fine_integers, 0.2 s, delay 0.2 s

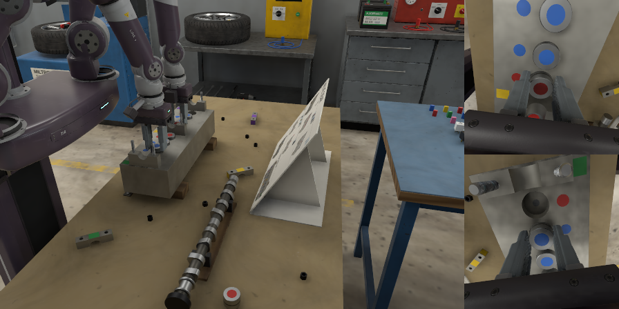R 256 128 143, 0 0 -100, -100 1 0, 33. L 258 293 144, 0 0 -100, 100 0 0, 33. Base. Camera 685 -711 627, -21 85 -49, 97 24 0
25641,12767,14302,22123,-22269,5,3341,25798,29309,14376,22217,22165,-32,3343,0,0,0

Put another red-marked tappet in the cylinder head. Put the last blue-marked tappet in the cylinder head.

25645,12756,13376,22134,-22286,6,2350,25796,29325,13453,22211,22160,-4,0,11,8,0
